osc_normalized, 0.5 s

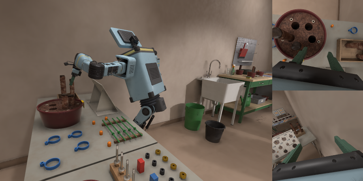R 293 -448 1214, 77 54 -35, 58 -82 0, 110. L 348 535 1033, 23 29 -93, 78 -62 0, 68. Base. Camera -694 1283 1301, 49 -84 -25, -86 -51 4

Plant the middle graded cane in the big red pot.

[0.000, 0.000, 0.000, 0.000, 0.000, 0.000, -1.00, 0.523, -0.546, 0.021, 0.001, 0.005, -0.176, -0.24, 0.000, 0.000, 0.000]
